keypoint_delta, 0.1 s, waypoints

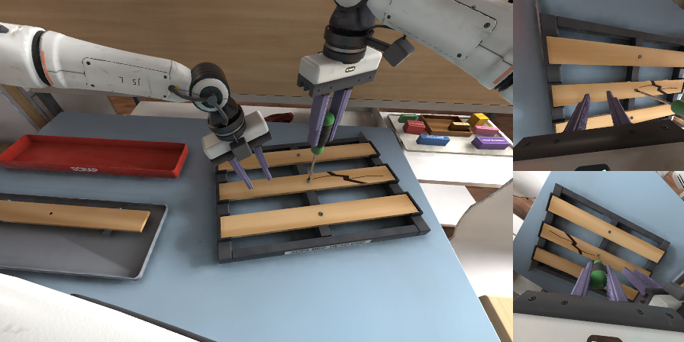R 138 307 371, 1 100 -1, -91 0 -42, 29. L 4 424 352, 31 95 5, 90 -31 30, 39. Base. Head 16 48. Camera 498, 0 75 66, 100 0 0

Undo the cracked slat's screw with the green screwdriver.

R500498500474500488526500512 L505500500499500496497500504 B499500500 E497499
